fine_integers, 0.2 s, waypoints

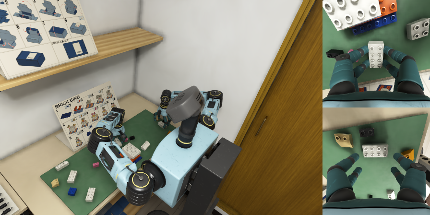R 415 -394 59, 0 0 -100, -99 12 0, 73, tips 19 -44 131, 19 45 131, -19 44 131, -19 -44 131. L 503 -60 41, 0 0 -100, 30 95 0, 25, tips 18 20 130, 19 -21 130, -19 -21 131, -19 20 130. Base. Camera -180 582 1027, 43 -68 -59, -78 -61 14
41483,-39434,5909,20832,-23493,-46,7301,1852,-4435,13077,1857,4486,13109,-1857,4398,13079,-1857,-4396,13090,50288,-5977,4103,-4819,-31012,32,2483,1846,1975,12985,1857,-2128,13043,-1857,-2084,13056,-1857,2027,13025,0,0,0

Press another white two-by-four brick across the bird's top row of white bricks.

41481,-39434,5913,20832,-23495,-44,7215,1857,-4414,13078,1857,4492,13113,-1857,4388,13099,-1857,-4395,13110,50245,-5924,7134,-4808,-30998,33,1038,1845,-325,11983,1857,1552,11045,-1857,1595,11058,-1857,-1387,11167,0,11,-3
